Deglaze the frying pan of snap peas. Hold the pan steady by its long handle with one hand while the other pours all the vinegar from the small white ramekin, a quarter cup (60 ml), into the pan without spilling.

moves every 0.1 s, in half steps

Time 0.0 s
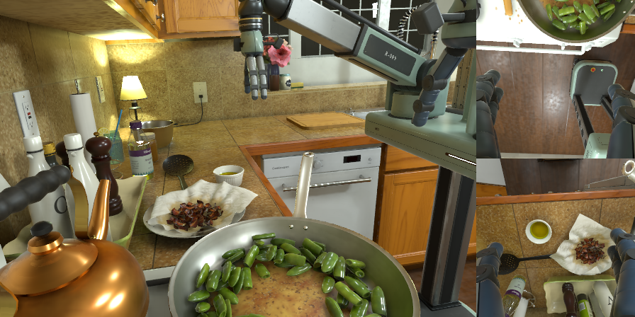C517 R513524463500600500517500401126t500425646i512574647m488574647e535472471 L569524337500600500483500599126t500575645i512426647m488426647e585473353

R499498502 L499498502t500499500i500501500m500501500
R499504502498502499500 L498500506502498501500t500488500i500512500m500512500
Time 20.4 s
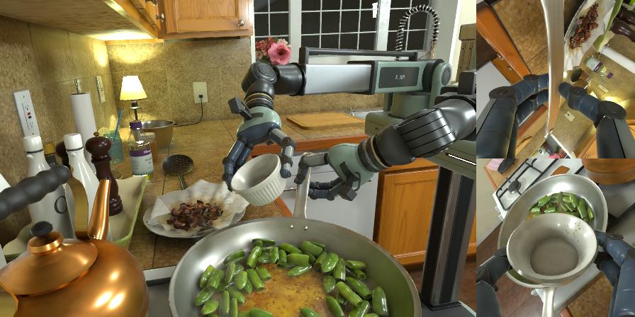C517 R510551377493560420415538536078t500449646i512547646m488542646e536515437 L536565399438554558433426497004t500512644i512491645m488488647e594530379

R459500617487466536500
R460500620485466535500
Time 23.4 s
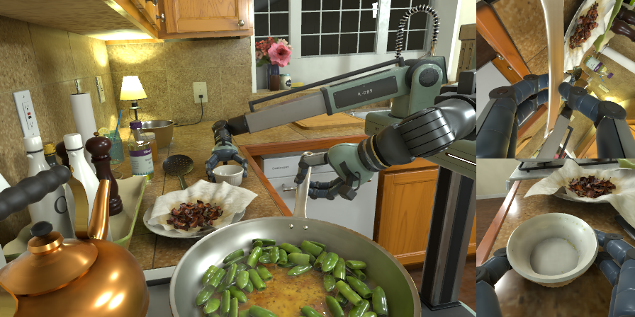C517 R492588478509538408400500490078t500449646i512547646m488542647e511559531 L536565400438554558433426497004t500512644i512491645m488488647e594530379

R499498502t500499500i500501500m500501500 L503496497t500501500i500499500m500499500
R501498504t500497500i500502500m500502500 L503494497t500502500i500498500m500498500
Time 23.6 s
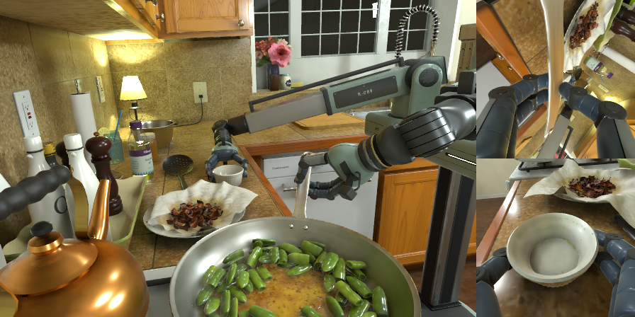C517 R492588478509538408400500490081t500448645i512549646m488543647e511559531 L536565400438554558433426497007t500512644i512490646m488487647e594530379

R500496506t500496500i500504500m500504500 L506494495t500504500i500496500m500496500
R500496508t500488500i500511500m500516500 L506494495t500513501i500487500m500488500
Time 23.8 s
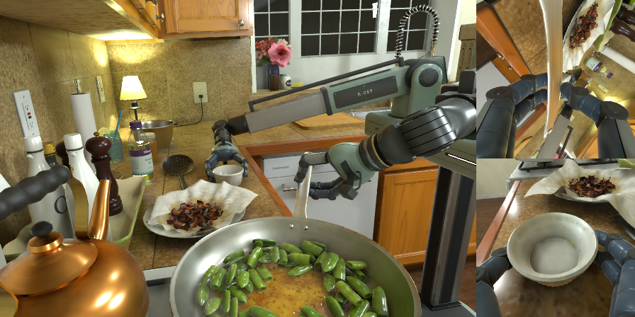C517 R492588478509538408400500490085t500446645i512551647m488545647e511559531 L536565399438554558433426497012t500515644i512487646m488484647e594530379

R499494510t500480500i500522500m500527500 L506494495t500524501i500475500m500478499
R500494515t500481500i500521500m500522500 L506494495t500527501i500469500m500472499
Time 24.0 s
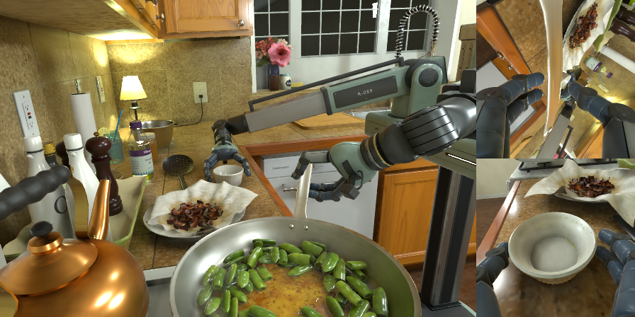C517 R492588479509538408400500490114t500432646i512565647m488563648e511559532 L537564399438554558433426497039t500529645i512473646m488472647e594529379

R498490518t500489500i500513500m500513500 L506494495i500478500m500480499
R497482530t500496500i500505500m500508500 L511490491i500489500m500490500
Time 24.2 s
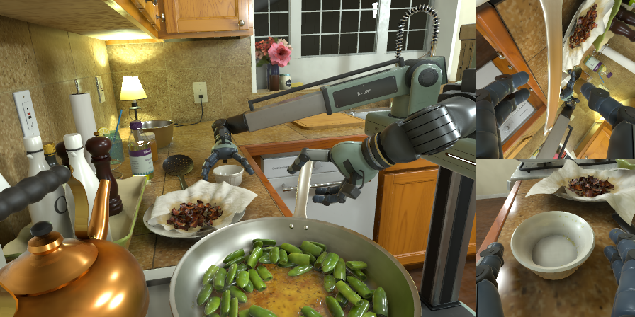C517 R492587481509538408400500490126t500425646i512573647m488570647e510558533 L537564399438554558433426497066t500542646i512459646m488459646e594529378

R496472545t500498500m500505500 L515484486m500497500
R493458561t500499500i500501500 L525472472
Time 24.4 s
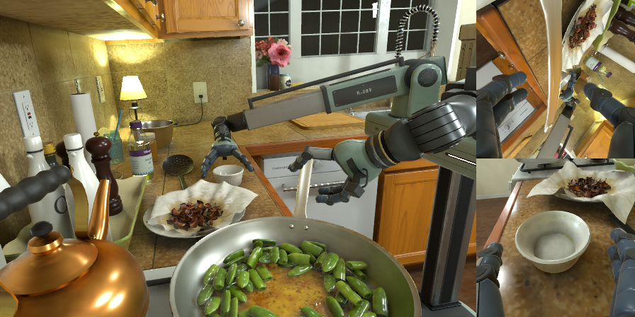C517 R492585484509538408400500490126t500424646i512574647m488574647e510557535 L538563397438554557433426497069t500543646i512457646m488457647e595528378

R493444575 L538456459
R494434573t500501500 L546442445501502498500
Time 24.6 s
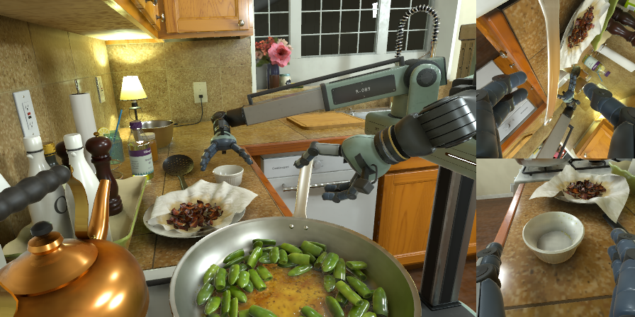C517 R491581490509538408400500490126t500424646i512574647m488574647e510553540 L541559394438554557433426497069t500543646i512457646m488457647e597526376

R495432563 L546432439503506499500
R497440543 L538436447
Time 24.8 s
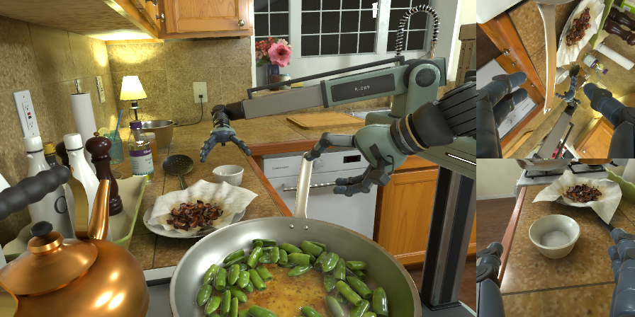C517 R491575496509538408400500490126t500425646i512574647m488574647e509549545 L545554389440554559432427498069t500544646i512457646m488457647e600522371

R498452527 L525446462503504499500
R498468512 L515462479
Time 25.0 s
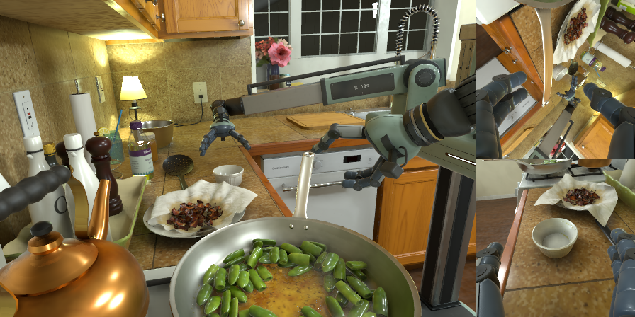C517 R490571498509538408400500490126t500425646i512574647m488574647e509545547 L547549386440554560432427498069t500544646i512457646m488457647e601519368

hold
hold
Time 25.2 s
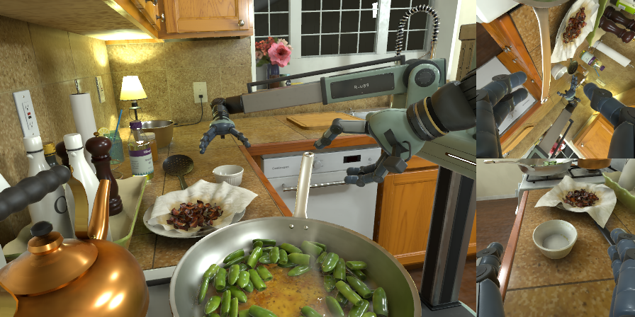C517 R490570498509538408400500490126t500425646i512574647m488574647e509544548 L548548385441554560432427498069t500544646i512457646m488457647e601517367

R500496500
hold
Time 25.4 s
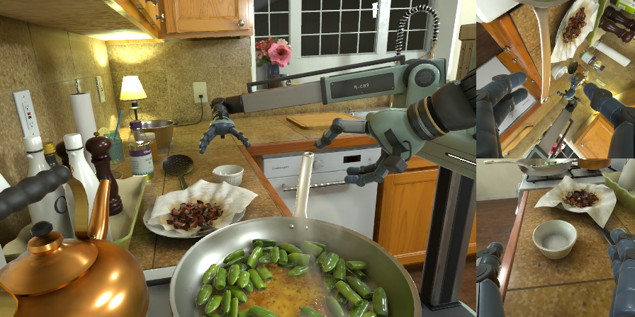C517 R490570498509538408400500490126t500425646i512574647m488574647e509543548 L548548385441554560432427498069t500544646i512457646m488457647e601517366

hold
hold
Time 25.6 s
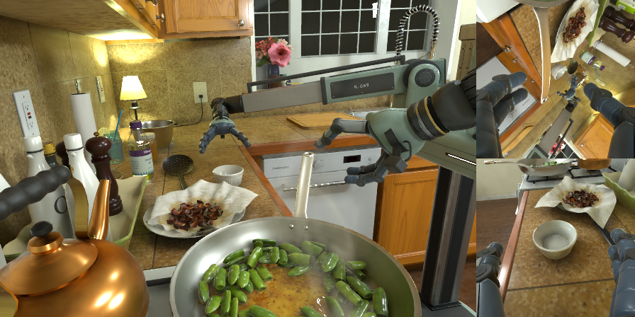C517 R490570498509538408400500490126t500425646i512574647m488574647e509543548 L548548385441554560432427498069t500544646i512457646m488457647e601517366

hold
hold
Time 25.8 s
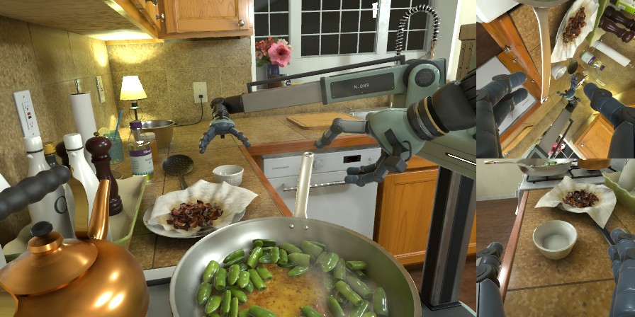C517 R490570498509538408400500490126t500425646i512574647m488574647e509543548 L548548385441554560432427498069t500544646i512457646m488457647e601517366

R501500498 L501500498
hold
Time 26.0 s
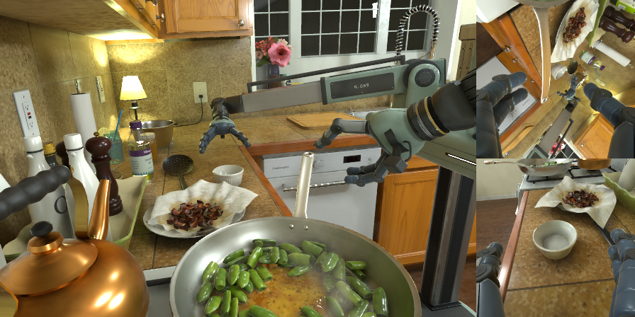C517 R490570498509538408400500490126t500425646i512574647m488574647e509543548 L548548385441554560432427498069t500544646i512457646m488457647e601517366

hold
hold
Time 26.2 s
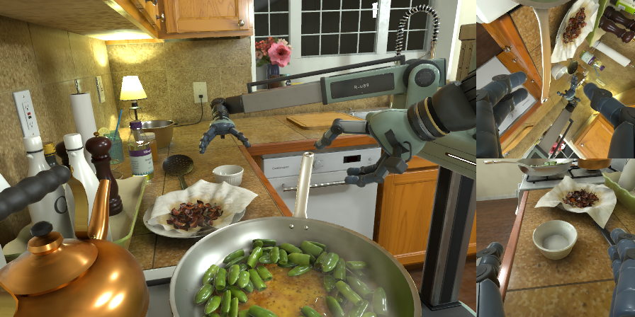C517 R490570498509538408400500490126t500425646i512574647m488574647e509544548 L548548385441554560432427498069t500544646i512457646m488457647e601517366

hold
hold
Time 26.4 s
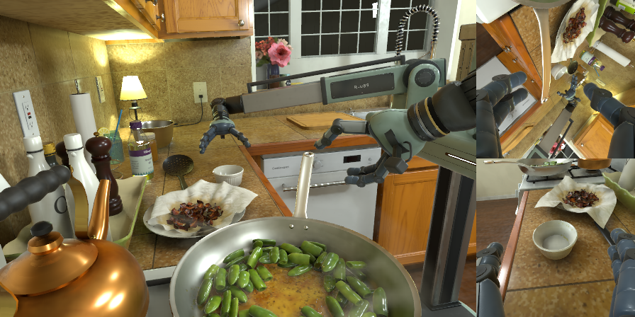C517 R490570498509538408400500490126t500425646i512574647m488574647e509544548 L548548385441554560432427498069t500544646i512457646m488457647e601517366

hold
hold
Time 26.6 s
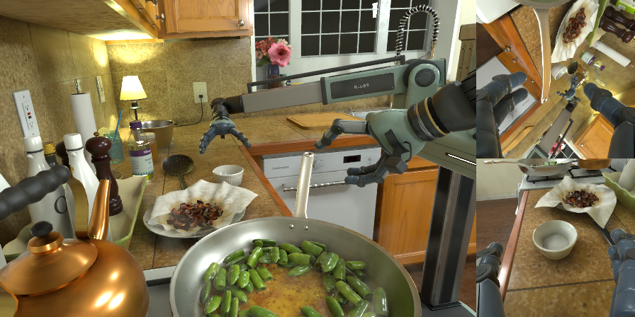C517 R490570498509538408400500490126t500425646i512574647m488574647e509544548 L548548385441554560432427498069t500544646i512457646m488457647e601517366

hold
hold
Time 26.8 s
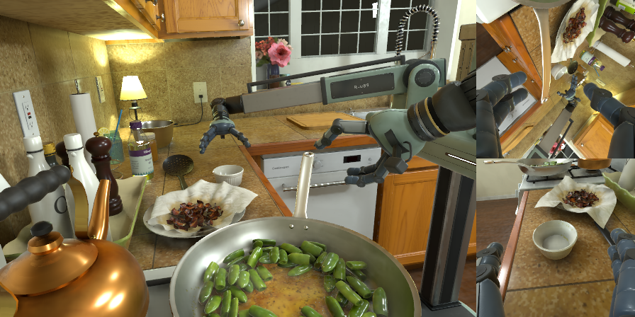C517 R490570498509538408400500490126t500425646i512574647m488574647e509544548 L548548385441554560432427498069t500544646i512457646m488457647e601517366

hold
hold
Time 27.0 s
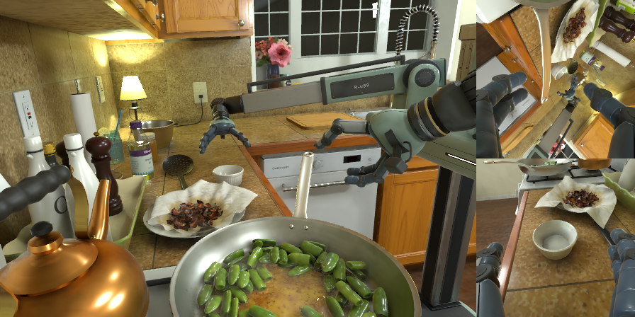C517 R490570498509538408400500490126t500425646i512574647m488574647e509544548 L548548385441554560432427498069t500544646i512457646m488457647e601517366

hold
hold
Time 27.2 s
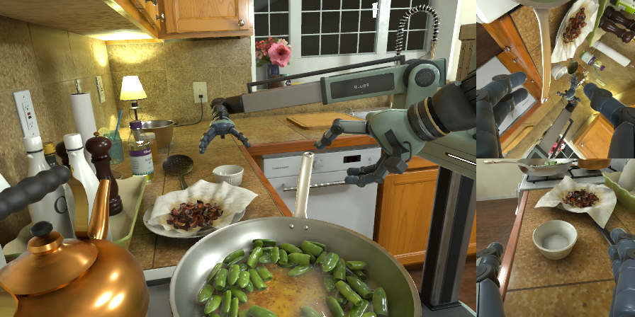C517 R490570498509538408400500490126t500425646i512574647m488574647e509544548 L548548385441554560432427498069t500544646i512457646m488457647e601517366

hold
hold
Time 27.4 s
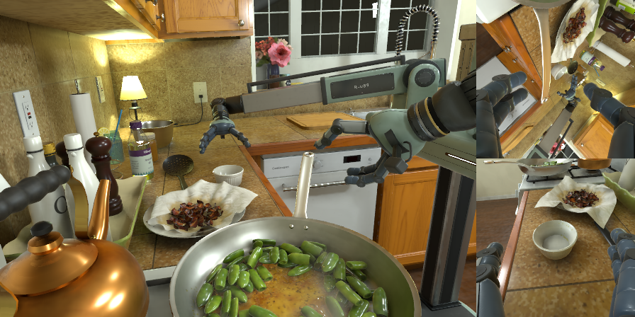C517 R490570498509538408400500490126t500425646i512574647m488574647e509544548 L548548385441554560432427498069t500544646i512457646m488457647e601517366

hold
hold
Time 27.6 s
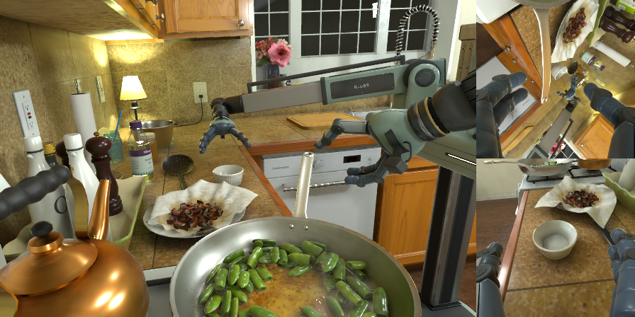C517 R490570498509538408400500490126t500425646i512574647m488574647e509544548 L548548385441554560432427498069t500544646i512457646m488457647e601517366

hold
hold
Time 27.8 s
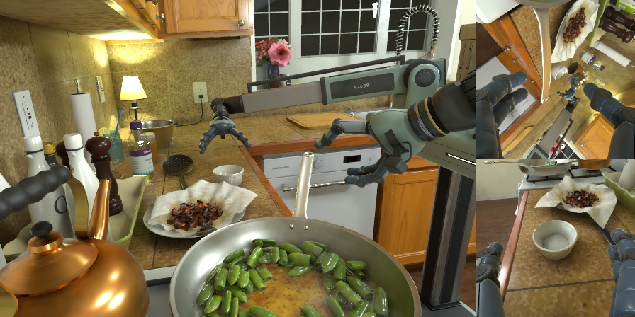C517 R490570498509538408400500490126t500425646i512574647m488574647e509544548 L548548385441554560432427498069t500544646i512457646m488457647e601517366

hold
hold
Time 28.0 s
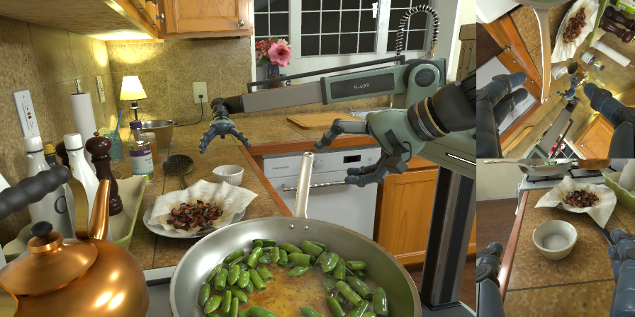C517 R490570498509538408400500490126t500425646i512574647m488574647e509544548 L548548385441554560432427498069t500544646i512457646m488457647e601517366

hold
hold
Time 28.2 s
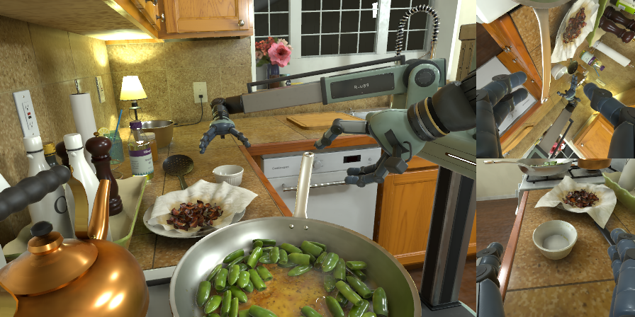C517 R490570498509538408400500490126t500425646i512574647m488574647e509544548 L548548385441554560432427498069t500544646i512457646m488457647e601517366

hold
hold
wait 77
done
